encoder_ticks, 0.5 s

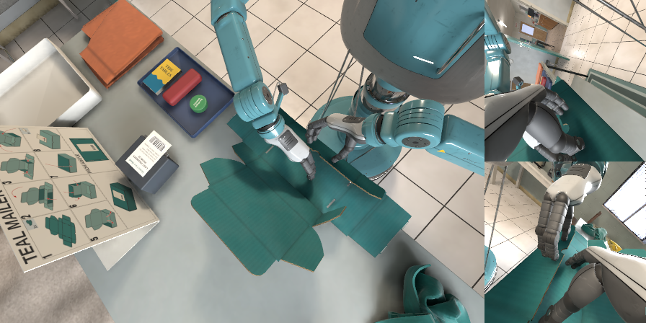R joints 70 29 -90 87 93 -45 -40, 440 -29 814, -5 4 -100, 4 100 3, 96, tips 16 -14 122, 21 106 124, 2 111 124. L joints 27 27 -51 123 35 -66 -42, 383 15 853, 48 -4 -88, 9 100 0, 60, tips 17 -10 125, 21 -85 125, 4 -85 126. Torso joints 310. Base. Camera 621 91 1463, -10 -32 -94, -71 69 -15
2839,2378,1029,3039,3111,1538,1593,96,16,-14,122,21,106,124,2,111,124,2361,2354,1463,3446,2447,1302,1566,60,17,-10,125,21,-85,125,4,-85,126,310,0,0,2048

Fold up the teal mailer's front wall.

2831,2367,1020,3016,3114,1528,1580,92,10,-3,125,22,105,125,6,92,128,2279,2385,1435,3561,2349,1285,1614,60,11,-10,124,21,-85,125,4,-85,125,309,0,0,2048
